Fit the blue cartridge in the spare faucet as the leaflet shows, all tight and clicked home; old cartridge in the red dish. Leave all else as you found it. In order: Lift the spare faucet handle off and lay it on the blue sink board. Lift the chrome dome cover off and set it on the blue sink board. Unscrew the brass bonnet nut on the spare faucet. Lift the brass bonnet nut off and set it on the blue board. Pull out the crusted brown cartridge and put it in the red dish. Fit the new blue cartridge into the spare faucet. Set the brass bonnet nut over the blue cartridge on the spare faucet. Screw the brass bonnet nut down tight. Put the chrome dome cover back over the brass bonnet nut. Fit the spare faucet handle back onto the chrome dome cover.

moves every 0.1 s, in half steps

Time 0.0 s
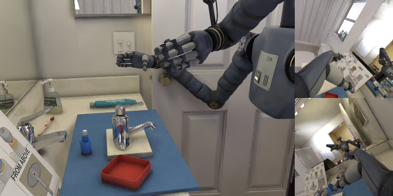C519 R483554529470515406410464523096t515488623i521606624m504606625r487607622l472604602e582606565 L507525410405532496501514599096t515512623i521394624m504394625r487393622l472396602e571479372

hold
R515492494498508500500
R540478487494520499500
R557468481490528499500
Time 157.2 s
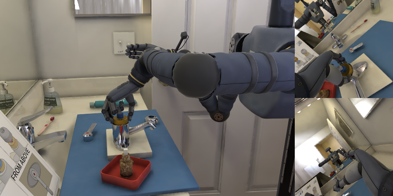C519 R491542523440505420423470556096t515488623i521606624m504606625r487607622l472604602e583616548 L476587459501600500600499506040t520482625i524427625m506426625r490459558l479459553e525533383

L500498500500524500500t495471492i498514497r499499498l500499498
L500500500500524500500
L500500498500520500500t493471492
L500498500500512500500r500498499
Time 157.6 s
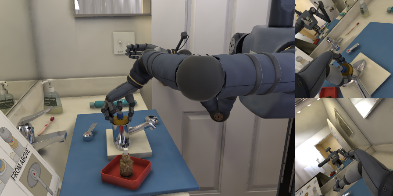C519 R491542523440505420423470556096t515488623i521606624m504606625r487607622l472604602e583616548 L476587459501600500600499490040t520482625i524427625m506426625r490459556l478458551e526533380

hold
Lt492470491
hold
Lt494480496i499509499m501509498
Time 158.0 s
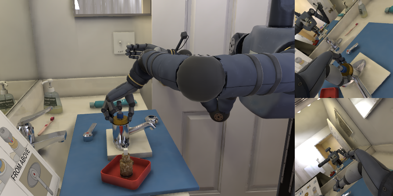C519 R491542523440505420423470556096t515488623i521606624m504606625r487607622l472604602e583616548 L476587459501600500599499489040t519482625i524427625m505426625r490457556l478458551e526533379

L500500500t499495500i500502500m500502500
Lt501501500i500499500m500499500
Lt501502500i500498500m500498500
L500500500500502500500t500503500i500496500m500497500
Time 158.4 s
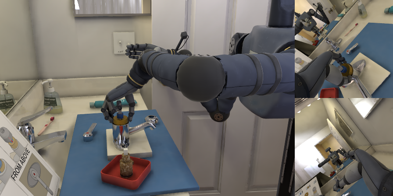C519 R491542523440505420423470556096t515488623i521606624m504606625r487607622l472604602e583616548 L476587459501600500599499488045t520484625i524425625m505424626r490457556l478458551e526533379

Lt499505500i500495500m500495500r500501501l500500501
L500498498t497509500i500490500m500490500r500502504l500502504
L500494498t497507500m501492500r500501503l500501503
L500488500t497504500r500501506l501502505
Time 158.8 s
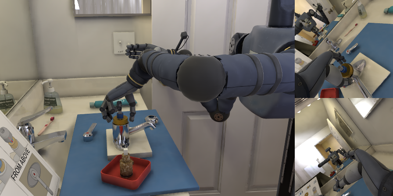C519 R491542523440505420423470556096t515488623i521606624m504606625r487607622l472604602e583616548 L476586459500600500599500488061t518492625i524416626m506415626r490459559l478460554e526533379

L500478500r500501505l500500503
L500468500t498499500r500500504l500500503
L502464500r500500502l500500502
L500468500r500500502
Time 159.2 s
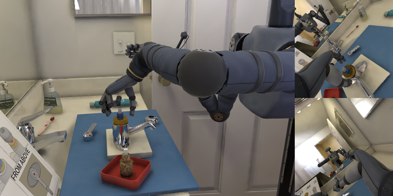C519 R491542523440505420423470556096t515488623i521606624m504606625r487607622l472604602e583616548 L476580459500600500599500488063t515492625i524415625m506414626r490459564l478460557e526530379

L500478500
L500488500r500500502l501500501
hold
hold
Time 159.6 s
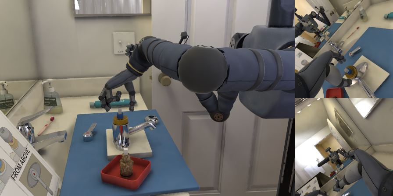C519 R491542523440505420423470556096t515488623i521606624m504606625r487607622l472604602e583616548 L476577459500600500599500488063t515492625i524415625m506414626r490459566l479461559e526529379

Lt500500499l500501501
Lt500501499i499498500m500502499
Lt500506500i497492501m499516493
Lt500513500i494485500m499536475
Lt500517499i494484498m500537458
Lt500514499i497489498m499524459
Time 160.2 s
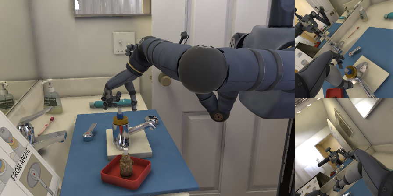C519 R491542523440505420423470556096t515488623i521606624m504606625r487607622l472604602e583616548 L476577459500600500599500488064t515504624i521401626m506448601r490459566l479461560e526529379

Lm500508478
Lt500503499i497498499m501502493
Lm500500496
Lt500495501i498501500
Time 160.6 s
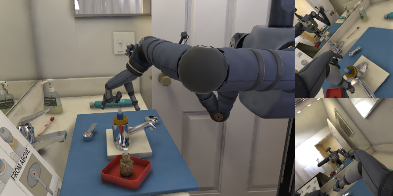C519 R491542523440505420423470556096t515488623i521606624m504606625r487607622l472604602e583616548 L476577459500600500599500488071t515512623i516395624m506457577r490459566l479461560e526529379

L511504509506496501500t500492502i499509502
L523510523514490502500e498508504
L540516537520484505500e495514509
L552520551526480505500t500498500i500502500e492524513
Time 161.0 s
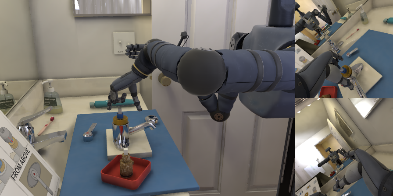C519 R491542523440505420423469556096t515488623i521606624m504606625r487607622l472604602e583615548 L481579464498600509600502495060t515504625i515404626m506456575r490459566l479461560e526531380

L557524558529478506500e489534523
L559526560529478508500t500503500e486538530
L561526560529476508500t500494501i500509501m500500498r500500498l500499499
L561526560531476506500t500499500i499500500m501500500r500501500l501500500
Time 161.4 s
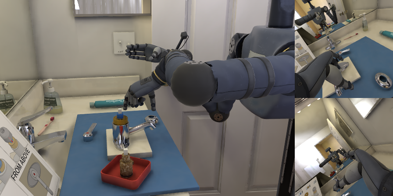C519 R491542523440505420423470556096t515488623i521606624m504606625r487607622l472604602e583616548 L493584478489595529599507513058t515504625i515406626m506456574r490459566l478461560e523539386

L559524560531476506500t500488501i500510501m500500498r500500499l500500499
L559526560531476506500t500480500i501519500m500500497r500500497l501500497
L555528558531478506500t500504499i500496499m500500499r500500499l500500499e494552564
L548528551531478506500t500509499m500500502r500500501l500500501
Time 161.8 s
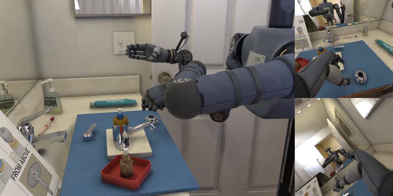C519 R491542523440505420423470556096t515488623i521606624m504606625r487607622l472604602e583616548 L505589492478585548595507531036t515489626i515420627m506456572r490460564l479461557e521551399

L529530538531478506500
L509536525532480504500t500505499
L496534514528484504500
L493526509524488503500e523562497
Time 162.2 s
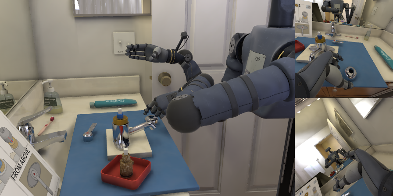C519 R491542523440505420423470556096t515488623i521606624m504606625r487607622l472604602e583616548 L508596499467572561589501546057t515502625i515405625m506456574r490460566l478461559e523563405

L497516506514492502500e520552499
hold
L500500500502500502500
hold
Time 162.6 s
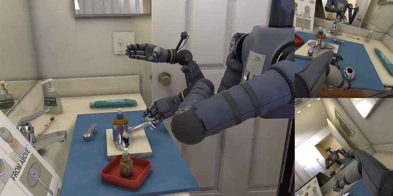C519 R491542523440505420423470556096t515488623i521606624m504606625r487607622l472604602e583616548 L507598500464567565587499549057t515503624i515405625m506456574r490460566l478461559e526570405

hold
L495510505t500499500i500502500e508518503
L490522513t500495500i500505500e517536506
L487530521e517534512
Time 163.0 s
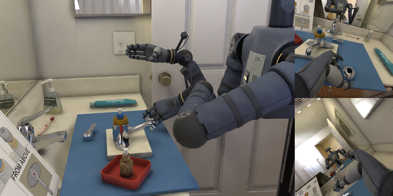C519 R491542523440505420423470556096t515488623i521606624m504606625r487607622l472604602e583616548 L506600501464567565587499549055t515501624i515407625m506456574r490460566l478461559e527574405

L487534523t500495500i500505500e516534514
L490532519t500496500i500505500e521538513
L492526515t500496500i500505500e517528510
L495516509t500496500i500505500
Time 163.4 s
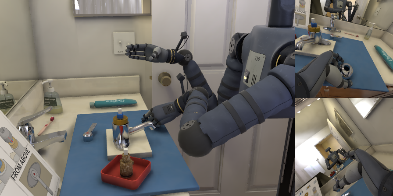C519 R491542523440505420423470556096t515488623i521606624m504606625r487607622l472604602e583615548 L503607505464567565587500549046t515495624i515413625m506456574r490460566l478461559e531581408

L497510506t500496500i500505500
Lt500496500i500505500
Lt500496500i500505500
Lt500496500i500505500
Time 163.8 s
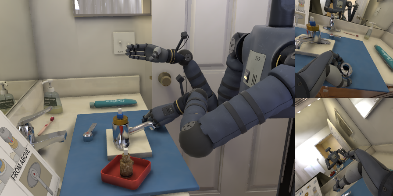C519 R491542523440505420423470556096t515488623i521606624m504606625r487607622l472604602e583615548 L503608505464567565587500549038t515491624i515418625m506456573r490460566l478461559e531581408

Lt500496500i501500500
Lt500496500i500499500
L502502502t500501500i500502500
Lt501492499i501511499m500500499r500500499l501500499
Lt501483498i502519497m500500497r500500497l501500497
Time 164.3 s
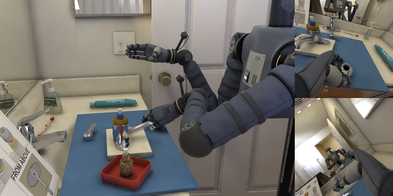C519 R491542523440505420423470556096t515488623i521606624m504606625r487607622l472604602e583615548 L503608506464567565587500549035t515488624i515420625m506456573r490460566l479461559e531581408

Lt501477496i502524495
Li502522496m500500497r500500497
L500498500t501476496i502524495m500500497r500500497l501500498
L500484500m500500497l501499498
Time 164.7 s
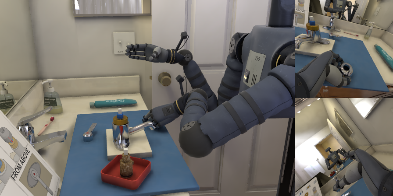C519 R491542523440505420423470556096t515488623i521606624m504606625r487607622l472604602e583615548 L503608506464567565587500549033t515486624i515422625m506456569r490460562l479461556e531581408

L500466498m500500497r500500497l500499498
L499448496m500500497r500500497l500500498
L493436489m500500497l500500498e482470496
L480432467500498500500e481462475
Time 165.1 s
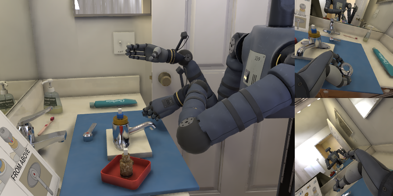C519 R491542523440505420423470556096t515488623i521606624m504606625r487607622l472604602e583616548 L503598505464567565587500549033t515487624i514422625m506456566r490460559l479460553e529577408

L469434446500496500500m500499497r500499498l500499498e486462454
L462440433500496500500e490462438
L459442428500496500500
L457442426500496500500r499499499l500499499
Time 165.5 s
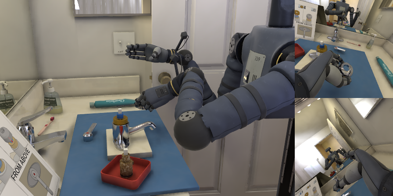C519 R491542523440505420423470556096t515488623i521606624m504606625r487607622l472604602e583616548 L495584491462567564586499552033t515487624i514422625m506455563r491459557l479459551e527569396

L457444426500496500500
L457448426500496500500e509462431
L457456424500496500500r500498499
L454474419500496500500
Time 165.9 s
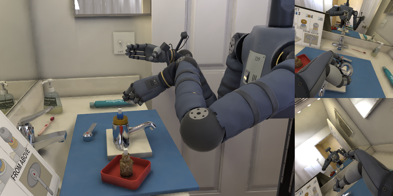C519 R491542523440505420423470556096t515488623i521606624m504606625r487607622l472604602e583616548 L486573475460567563584499554033t515487624i514422625m506455563r490458556l478459551e529562381

L452492417500496500500
L459502428500496500500e532490440
L471504446500496500500e524490457
L485504472
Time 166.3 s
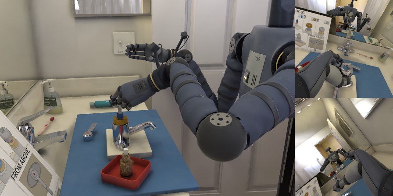C519 R491542523440505420423470556096t515488623i521606624m504606625r487607622l472604602e583616548 L477573459459567562583499556033t515487624i514422625m506455563r490457555l478459551e536560368

hold
hold
hold
hold
hold
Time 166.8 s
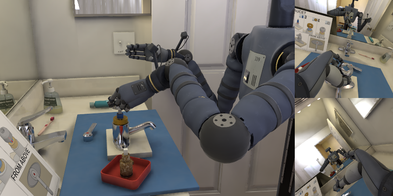C519 R491542523440505420423470556096t515488623i521606624m504606625r487607622l472604602e583616548 L477573458458567562582499557033t515487624i514422625m506455563r490457555l478459551e537560367

Lt500476496
hold
hold
L500500498
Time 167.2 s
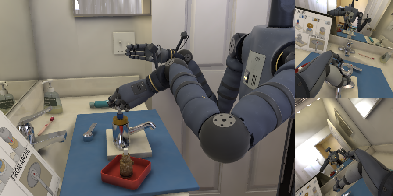C519 R491542523440505420423470556096t515488623i521606624m504606625r487607622l472604602e583616548 L477573458458567561582499557033t514487624i514422625m506455563r490457555l478459551e537560367

L500504498
L500512498
L500518500
L500526500
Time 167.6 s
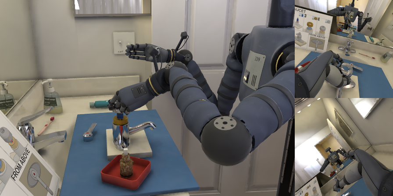C519 R491542523440505420423470556096t515488623i521606624m504606625r487607622l472604602e583616548 L477576458458567561582499557033t514487624i514422625m506455563r490457555l478459551e537561367

L500530500
L500526500
L500520500
L502512500
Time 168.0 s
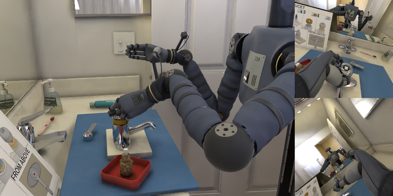C519 R491542523440505420423470556096t515488623i521606624m504606625r487607622l472604602e583616548 L477581458458567561582499557033t514487624i514422625m506455563r490457555l478459551e539565367

L500506500
L500504500
hold
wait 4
L500502500t502476496
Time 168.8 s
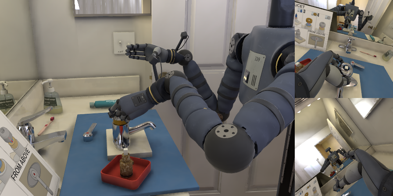C519 R491542523440505420423470556096t515488623i521606624m504606625r487607622l472604602e583616548 L477582458458567561582499557033t514487624i514422625m506455563r490457555l478459551e539565367

L500504500
L500508500
L500510500e500498498
L500510500
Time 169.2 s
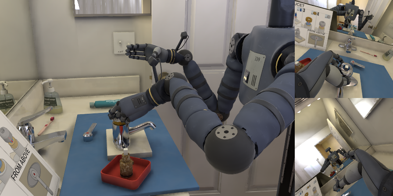C519 R491542523440505420423470556096t515488623i521606624m504606625r487607622l472604602e583616548 L477584458459567562582499557033t514487624i514422625m506455563r490457555l478459551e539566367

L500508500
L502510500
L502510500
L500510500
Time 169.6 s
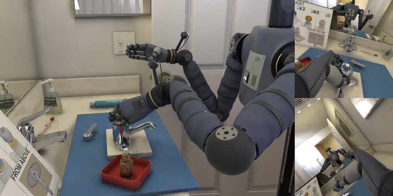C519 R491542523440505420423470556096t515488623i521606624m504606625r487607622l472604602e583616548 L477586458458567561582499557033t514487624i514422625m506455563r490457555l478459551e540566367

L500508500
hold
L500504500
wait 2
L500506500t503463490i505535490m500500501r500500501l500500501
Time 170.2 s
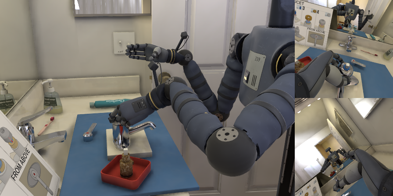C519 R491542523440505420423470556096t515488623i521606624m504606625r487607622l472604602e583616548 L477586458458567562582499557033t515487624i515422625m506455563r490457556l478459551e540567367

L500510500t505452483i507546482
L500514500t505451482i507546481
L500518500t504451481i506548480m500500499
L498524500r500500499l500500499
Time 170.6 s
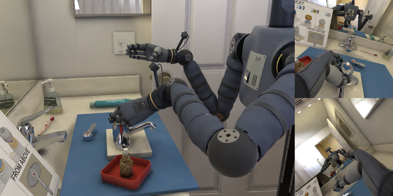C519 R492542523440505420423469556096t515488623i521606624m504606625r487607622l472604602e583616548 L477587458458566562583500556031t517484624i515420625m506455563r490457557l478459551e540568367

L498530500t503453482i507550480
L496532499
L494534499
L494534499
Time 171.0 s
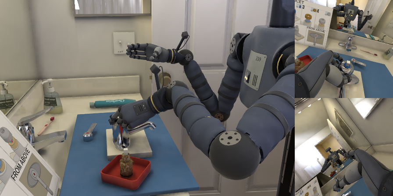C519 R492542523440505420423469556096t515488623i521606624m504606625r487607622l472604602e583616548 L477589458457566562583501556031t520483624i516419625m506455562r490457556l478459551e541569366

hold
L494520499
L494512499
L494502499
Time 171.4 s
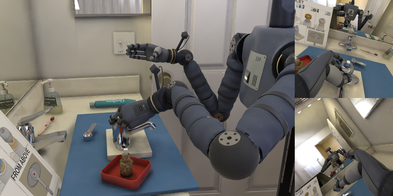C519 R492542523440505420423469556096t515488623i521606624m504606625r487607622l472604602e583616548 L477589458458566562583500556031t519483624i515419625m506455562r490457556l478459551e541569367

L494496499e494488501
L496492498
L496490498
Lt504454481i508550480
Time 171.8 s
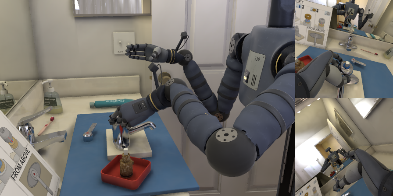C519 R491542523440505420423470556096t515488623i521606624m504606625r487607622l472604602e583616548 L477588459459567561583499556031t516483624i514419625m506455562r490457556l478459551e540567367

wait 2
Lt502475494i504528495
L498494498t500499500i501500500
L498496498t500501500i500498500
L500498500t500501500i500496500
L502500500t501502500i500496500
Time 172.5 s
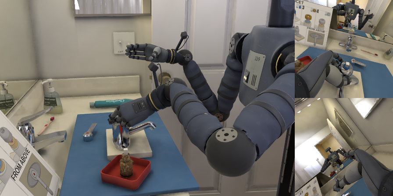C519 R491542523440505420423470556096t515488623i521606624m504606625r487607622l472604602e583616548 L477587458458567561582499557036t516487624i514418625m506455562r490457556l478459551e540567367

L502502500t500509499i500493500m500501503r500501502l500501501
L504498499t500513499i501490500m500501507r500503503l501502505
L507492495t499509500i501494501m500502507r500502506l501501504
L510478487t499503501i501499501m500501507r500501504l501502504
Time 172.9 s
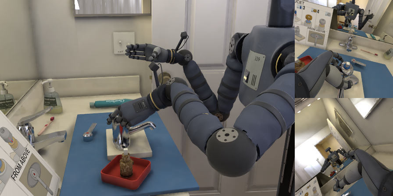C519 R491542523440505420423470556096t515488623i521606624m504606625r487607622l472604602e583616548 L478587458458567561582499557051t516498624i514408625m506457568r490460559l478460554e540567366

L512468481t499499501m500500505r500500503l501501504
L513464479m500499504r500500502
L513466479t500498500r500500502l500499503
L510476485r500500502l500500502e504480484
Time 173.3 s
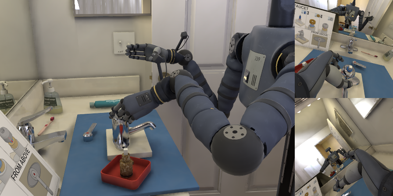C519 R491542523440505420423470556096t515488623i521606624m504606625r487607622l472604602e583616548 L480579454458567561582499557049t515497625i515410626m506456574r490460563l479461558e542564363

L505486493t500499500r500500502
Lr500500502
Lr500500502
hold
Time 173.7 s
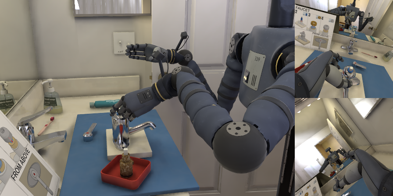C519 R491542523440505420423470556096t515488623i521606624m504606625r487607622l472604602e583616548 L481578453458567561582499557048t515496624i515410626m506456574r490460566l479461559e542562361

hold
Lm500500501
Lt500504500i502496500m499499512
Lt500510500i505490500m499487534
Lt500514499i506486499m499457547
Lt500512498i507489498m501443537
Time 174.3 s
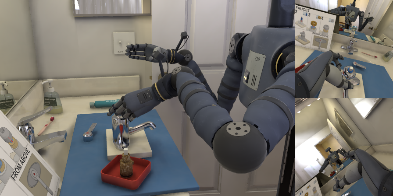C519 R491542523440505420423470556096t515488623i521606624m504606625r487607622l472604602e583616548 L481578453458567561582499557069t515506624i519399626m505444609r490460566l479461559e542562361

Lm501453517
Lm501474502
hold
hold
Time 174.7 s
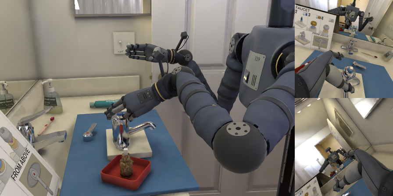C519 R491542523440505420423470556096t515488623i521606624m504606625r487607622l472604602e583616548 L481578453458567561582499557096t515512623i524394624m506395626r490460566l479461559e542562361

L493496507492502497500t500492502i500506502m500503500
L482496518482506496500t500483502i500516502m500512500
L472496529475508493500t500483501i500515501
L465494536469510490500t500488500i500510500m500511500
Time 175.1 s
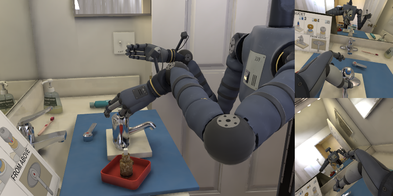C519 R491542523440505420423470556096t515488623i521606624m504606625r487607622l472604602e583616548 L478577456463575555584503554077t515498625i524408626m506404625r490460566l479461559e537559367

L463492538467512490500t500491500i500509500m500512500
L465492538467512490500i500504500m500511500
L465494538467510490500m500505500e460458563
L465494538467510490500t500501500i500498500e463456568
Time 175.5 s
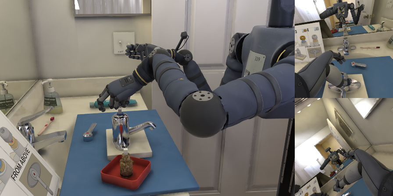C519 R491542523440505420423470556096t515488623i521606624m504606625r487607622l472604602e583616548 L470577463474589537589507545059t515489625i524415626m506416625r490460566l479461559e527551380

L465494538465510489500t501491499i500504500m500504499r500500499l500499499e466456574
L465496538467510490500t500500499i500502500m500502500r499500500l500499500
L461500537467512490500t500491499i500504499m500506499
L457506535469512488500t500504500i500501499m500499500r500500501
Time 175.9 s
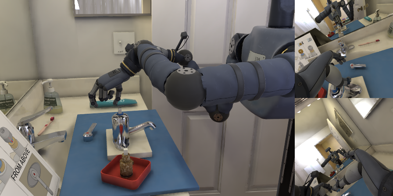C519 R491542523440505420423470556096t515488623i521606624m504606625r487607622l472604602e582616548 L462576471484598515593509535053t515486624i524417626m506419625r490460566l478461559e520542396

L452524528471514488500
L447544519475516487500i500499500
L447568501485516488500
L451582488497514490500e502532512
